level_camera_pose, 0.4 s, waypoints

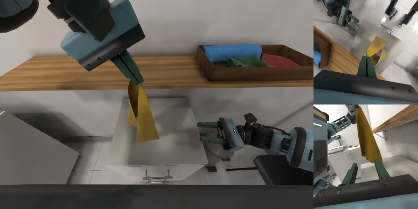R 172 369 187, -100 -2 8, 8 0 100, 49. L -46 143 207, 36 92 16, -89 39 -25, 2. Base. Head 0 49. Camera 1323, 0 75 66, 100 0 0
R543592297400498508508500600049 L488536302536592516411539475002 B500500500 E500500

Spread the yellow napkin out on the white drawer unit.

R543592297400498508508501600049 L489536304535592516407537493002 E500499
